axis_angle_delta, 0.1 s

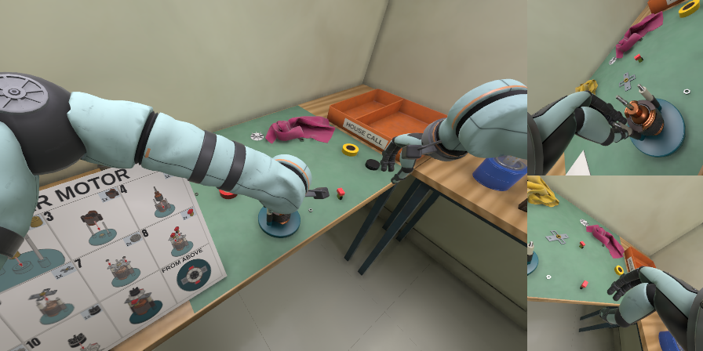R 483 -314 201, 0 0 -100, 99 -13 0, 23, tips 13 22 104, 20 57 105, 5 57 105. L 508 -65 89, 1 -4 -100, -97 -23 0, 5, tips 12 -28 105, 21 -45 106, 5 -47 106. Base. Camera 175 -11 506, 72 -8 -69, -10 -100 2

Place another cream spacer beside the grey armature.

right position: 0.0 0.0 0.0; rotation: -0.98 0.22 0.03 0.1; thumb: 0.0 0.0 0.0
left thumb: 0.0 0.1 0.0; index: 0.0 -0.1 0.0; middle: 0.0 -0.1 0.0
base: 0.0 0.0 0.0
